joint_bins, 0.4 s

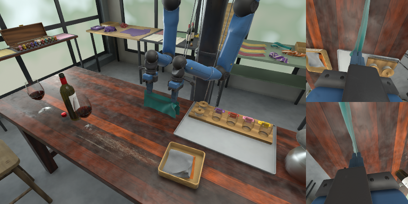R joints -13 -4 122 -2 -110 -80, 413 -146 141, 14 0 -99, 99 4 14, 2. L joints -32 2 116 -4 -111 -58, 406 31 143, 13 0 -99, -99 -3 -13, 2. Torso joints 746. Base. Camera 1130 426 724, -64 -49 -59, -60 80 -1

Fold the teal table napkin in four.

135 160 96 129 129 124 14 144 156 97 130 134 111 0 128 128 128 128
